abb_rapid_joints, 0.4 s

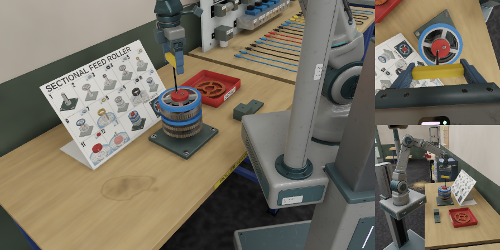R joints -96 20 -41 105 15 61 121, 271 408 280, -1 0 -100, -95 -31 1, 89. Torso joints 563. Base. Camera -597 429 682, 80 -4 -59, -11 -99 -7
MoveAbsJ [-95.6,19.7,-40.8,104.8,15.0,61.0,121.1], vmax, fine, tool0;
g_MoveTo 89.1;
Set_torso [563.0];
Set_base [0.0,0.0,0.0];

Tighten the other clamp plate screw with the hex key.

MoveAbsJ [-96.6,20.1,-41.9,105.0,15.6,60.8,127.5], vmax, fine, tool0;
g_MoveTo 79.1;
